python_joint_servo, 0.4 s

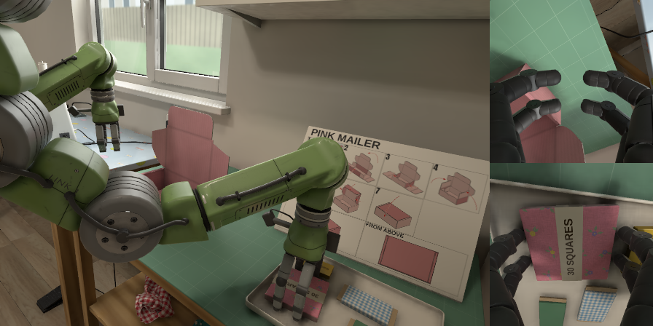R joints 31 -5 42 71 127 138 85, 438 -415 18, 0 0 -100, 98 20 0, 105, tips 19 -60 146, 18 61 146, -18 61 146, -18 -61 146. L joints 4 -44 83 81 62 -152 -60, 404 227 133, 10 4 -99, 48 87 8, 21, tips 19 19 131, 18 -18 130, -18 -19 130, -18 19 130. Torso joints 643. Base. Camera 8 -584 417, 75 57 -33, 63 -77 9
right.servo_j([0.545, -0.089, 0.739, 1.239, 2.219, 2.414, 1.477])
right.gripper.move(0.105)
right.move_thumb(0.019, -0.060, 0.146)
right.move_index(0.018, 0.061, 0.146)
right.move_middle(-0.018, 0.061, 0.146)
right.move_ring(-0.018, -0.061, 0.146)
left.servo_j([0.072, -0.771, 1.454, 1.418, 1.081, -2.657, -1.055])
left.gripper.move(0.021)
left.move_thumb(0.019, 0.019, 0.131)
left.move_index(0.018, -0.018, 0.130)
left.move_middle(-0.018, -0.019, 0.130)
left.move_ring(-0.018, 0.019, 0.130)
torso.move(0.643)
base.move(0.000, 0.000, 0.000)

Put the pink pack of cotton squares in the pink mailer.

right.servo_j([0.544, -0.090, 0.741, 1.240, 2.217, 2.417, 1.477])
right.gripper.move(0.098)
right.move_thumb(0.019, -0.056, 0.146)
right.move_index(0.018, 0.055, 0.146)
right.move_middle(-0.018, 0.056, 0.147)
right.move_ring(-0.018, -0.056, 0.147)
left.gripper.move(0.022)
left.move_index(0.018, -0.019, 0.130)
